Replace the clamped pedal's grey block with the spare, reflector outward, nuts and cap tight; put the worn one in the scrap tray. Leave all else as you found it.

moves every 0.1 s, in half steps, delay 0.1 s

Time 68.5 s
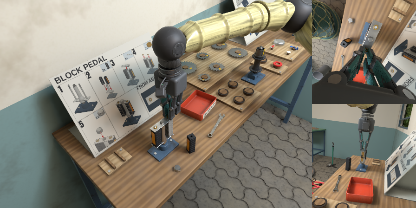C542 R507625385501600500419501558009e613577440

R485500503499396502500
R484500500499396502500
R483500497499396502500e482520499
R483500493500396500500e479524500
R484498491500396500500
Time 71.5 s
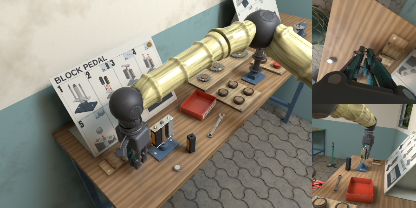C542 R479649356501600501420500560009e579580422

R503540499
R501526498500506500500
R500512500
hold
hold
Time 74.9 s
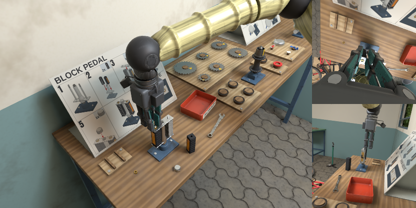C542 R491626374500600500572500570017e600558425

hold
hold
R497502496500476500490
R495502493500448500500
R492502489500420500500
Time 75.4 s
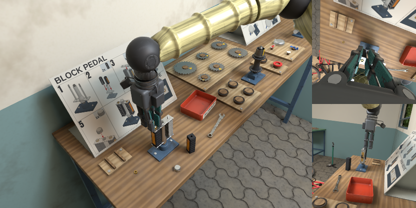C542 R491626374500600500567500574013e599559425

R493502484500400500500e483532509
R495502484500392500500e484536512
R498502483498390499496
R501502482497388501500
R505500482497388501500
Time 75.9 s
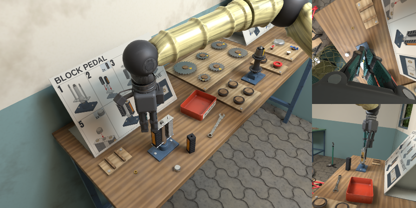C542 R490626370501600501485499599009e595566426

R509500484497388501500
R510500487498388499500
R513500489498390499500e499532513
R514500492498390499500e501532514
R516500495498390499500e503532515
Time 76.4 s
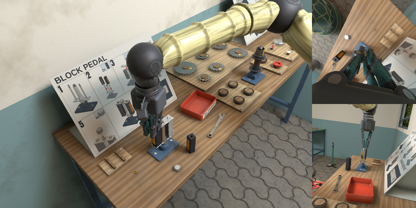C542 R492626367500600501408499538009e595572429

R514500499498392499500e505530516
R515500502498396499500e506528515
R512500502499408497500
R510500503499426497500
R506500501501454498500
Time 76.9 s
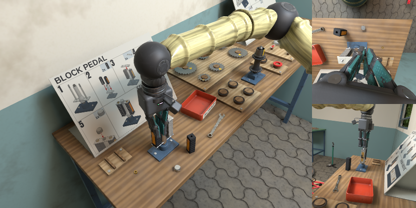C542 R496625367499600500416500446009e596579433

R503500499500482500500
hold
hold
R497496496500526500510
R495492493500554500506
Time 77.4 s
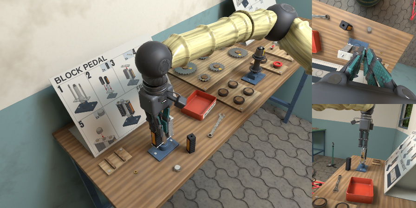C542 R497625368500600500429500430009e597580434

R491492492500580500500
R486494492500596500500e491482488
R484498496500604500500
R484500500500608500500
R485500503502610501500
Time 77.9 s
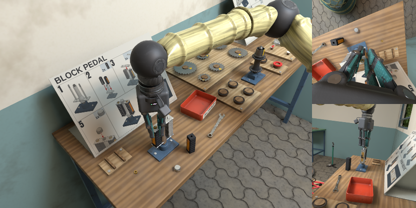C542 R494624366500600500400500496016e595576431

R485498506502610501500
R486500508502610501500
R489500512500610500500
R492500514499610502500e505478491
R494498515501610503500e508480493
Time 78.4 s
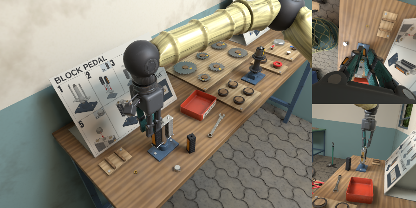C542 R490625368501600500444500583016e595568427

R498498515502610501500e509476491
R501500514500610500500e511474492
R506502515500608500500e513474493
R507504513502594501500
R507506508502574501500
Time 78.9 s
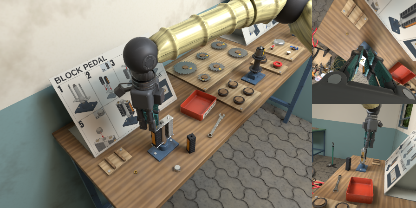C542 R490625372500600500542500591016e598561425

R504504505500546500500
hold
hold
hold
hold
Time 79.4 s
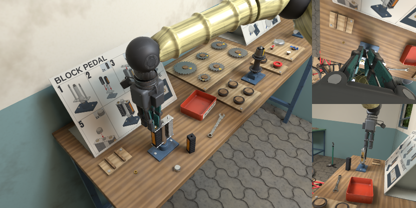C542 R491626374500600500572500570015e599558425

R497502496500476500492
R495502493500446500500
R492502489500418500500
R493502484500400500500
R496502482500392500500
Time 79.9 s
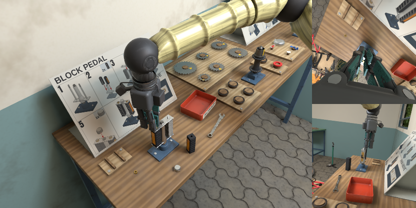C542 R490626372500600500535500594010e598561425

R499500481499388502500e489534512
R503500483497390501496e492534514
R505500482498390499500e492534514
R509500484498388499500
R512500486498388499500
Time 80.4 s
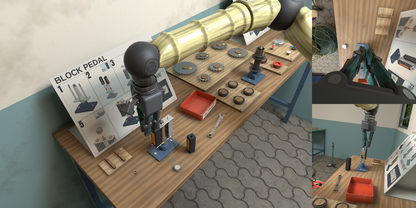C542 R491626368500600501439499579009e595568428

R513500489498390499500
R516500493498392499500
R516500495497392498500
R516500500499392497500e503534515
R515500502499394497500
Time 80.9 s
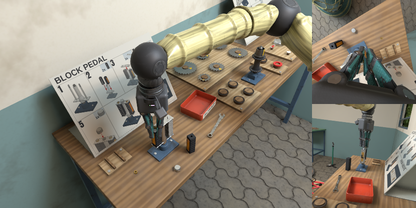C542 R495625367499600500401499489009e596575431

R512500502499408497500
R510500503498428499500
R506500501500454500500
hold
R501500498
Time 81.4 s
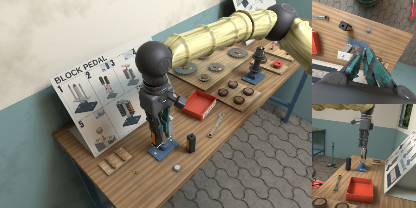C542 R497625368499600500428500430009e597580434

hold
R501500498500500500510
R497496496500518500507
R495492493500544500500
R491492492500570500500
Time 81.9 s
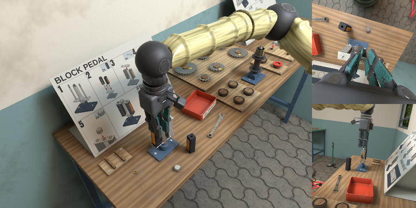C542 R497625367500600500422500437017e597580434

R488496493500590500500
R486498497500602500500e492478486
R484498500500608500500e492482489
R483498502500610500500
R485500503500610500500
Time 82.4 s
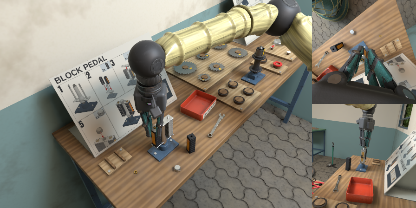C542 R493624367500600500402500521017e595574430

R487500507502610501500
R489498512502608501500
R490500513502610501500
R494500515502610501500e507478492
R497500514502610501500
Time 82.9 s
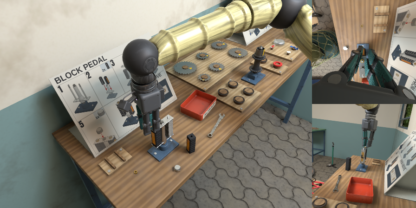C542 R490624369500600500466500594017e595567427

R500498516499610502500
R505500516499610502500
R506502515502600501500
R507506508502580501500
R504506505500554500500
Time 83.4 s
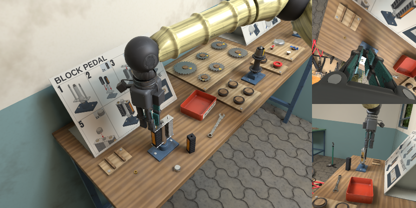C542 R490625373500600500558500581017e598560425

R503502502500526500500
hold
hold
R497502496500474500491
R495502493500446500500e489522508
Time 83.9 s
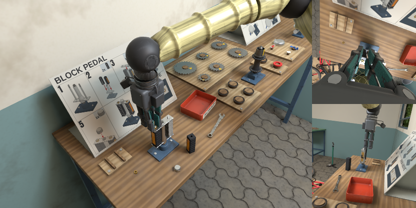C542 R491626374500600500570500571016e600558424

R494502490500420500500e486530508
R493502484500400500500e484530507
R495500484500392500500e485532510
R499500481498390499496
R503500483498390499500
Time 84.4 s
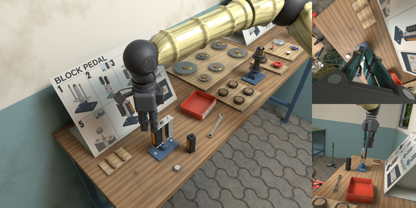C542 R490626370500600501495499600010e596564426

R505500482497390501500
R509500484497390501500
R512500486498390499500
R513500489498392499500e499530513
R516500493498392499500e500536516
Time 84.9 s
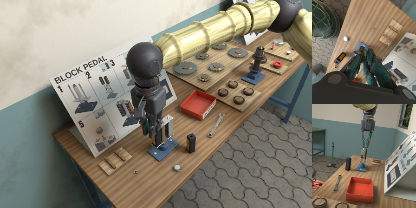C542 R492626367499600501417499556009e595571429

R516500495499390497500
R517500498499392497500
R516500500499394497500
R514498503499408497500
R510498503499426497500
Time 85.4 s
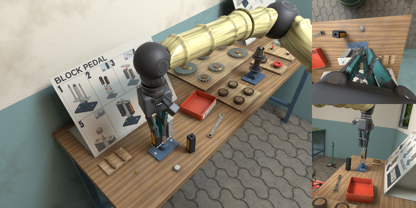C542 R496625367499600501412500453009e596578433

R506500501499454497500
hold
R502500497
R502500497500500500500
R502500497500502500510
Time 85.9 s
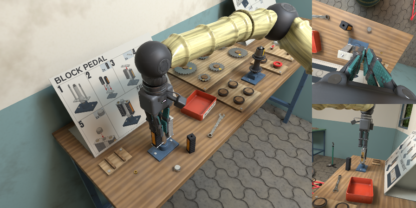C542 R497625368500600500428500430009e597580434

R500496496500518500507e498502499
R494492494500542500500
R490494494500570500500
R486494492500592500500
R485496494500604500500
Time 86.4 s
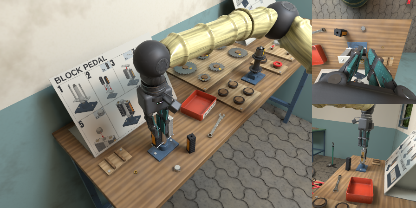C542 R496624367500600500408500462017e596578433

R485498498500608500500e493478487
R485500503502610501500e495478488
R485502506502610501500e497478489
R486500508500610500500
R487498511499610502500
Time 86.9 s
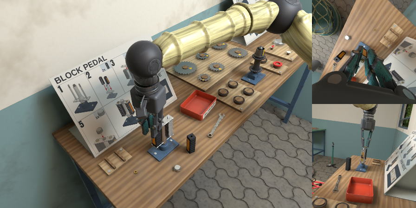C542 R492624367500600500418500557017e595572429

R490500513502610501500
R495498513502608501500
R497498514502608501500
R500498516500610500500
R505502516500610500500e515478494
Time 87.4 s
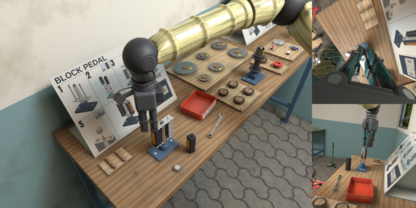C542 R490624371500600500506500600017e596564426

R506504515502600501500e515480497
R506506510502582501500
R504504505500556500500
R503504502500526500500
hold
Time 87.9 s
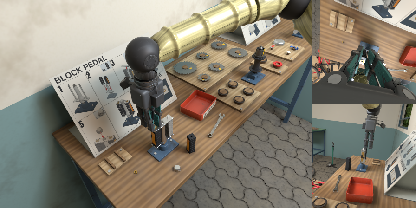C542 R491626374500600500571500570017e599559425

hold
hold
R497500496500474500492
R495500493500446500500
R493500487500420500494
R493500484500400500500
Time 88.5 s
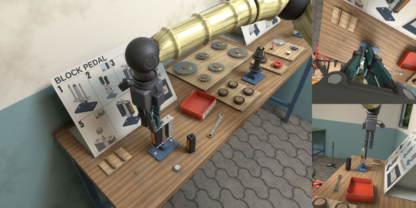C542 R491626373500600500562500578010e599560425

R496500482500392500500
R499500481497390501496e489534512
R504500481497390501500e492536514
R507500483498390499500e492536514
R509500484498390499500e495530513
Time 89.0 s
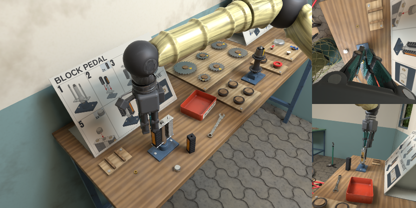C542 R490626369500600501465499594009e595567427

R512500486498390499500e498526512
R513498489498390499500e502526513
R516498493498390499500e502528513
R516498495497392498500e504528514
R517498498499394497500e504526514
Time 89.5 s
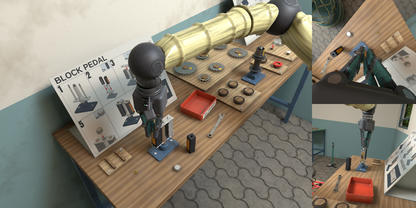C542 R493625367499600501402499518009e595574430

R515498502499396497500
R514498503499408497500
R510498503500426500500
R506498501500454500500
hold
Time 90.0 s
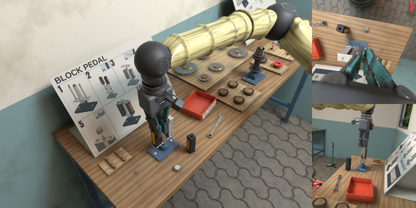C542 R497625367500600500419500441009e597580434

hold
R498494495500526500510
R495492493500554500507
R491490492500578500500
R486496492501596498500e491482488
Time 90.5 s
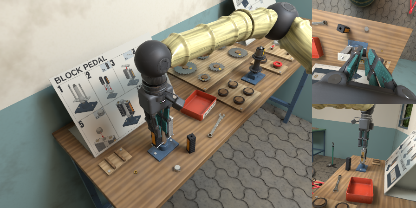C542 R497625367500600500420500439017e597579433

R484500496501606498500
R484500500502608501500
R485498503502608501500
R485498506502610501500
R485500510502610501500
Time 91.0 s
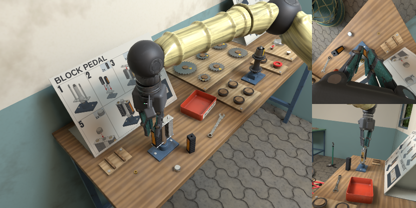C542 R493624366500600500403500526017e595572429

R489500512501610503500e504482493
R493498512499608502500e506482494
R495500513500610500500
R497500514502610501500
R501500514502608501500
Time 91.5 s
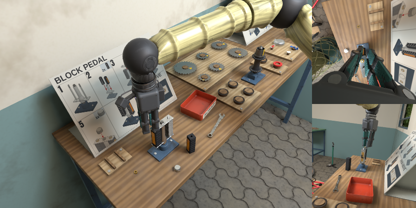C542 R490624370500600500482500598017e596565426

R506500517500610500500
R506502515500596500500
R506504510502574501500e511486497
R505506503502544501500
R502502501500518500500
